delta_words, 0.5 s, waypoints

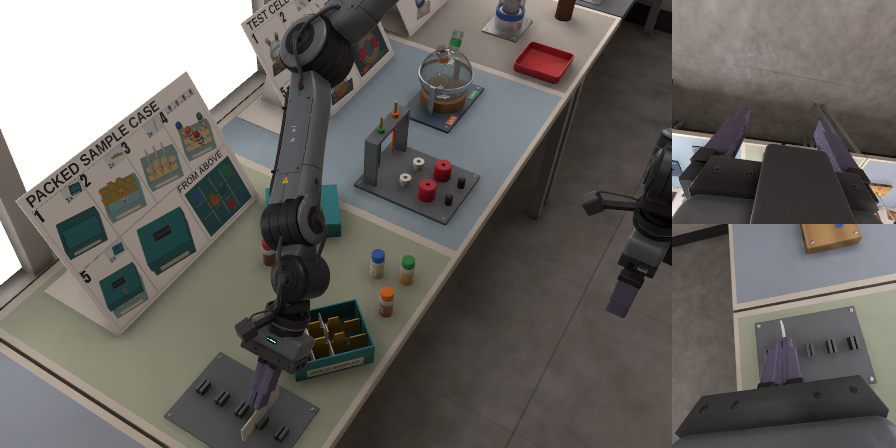R -117 1027 600, -32 80 -51, -85 0 53, 1. L 429 851 687, -1 100 0, -54 -1 -84, 94. Base. Camera 1112, 0 73 69, 100 0 0

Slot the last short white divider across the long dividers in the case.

R right 30 up 60 away 30 ccw 16 close 1 B500500500
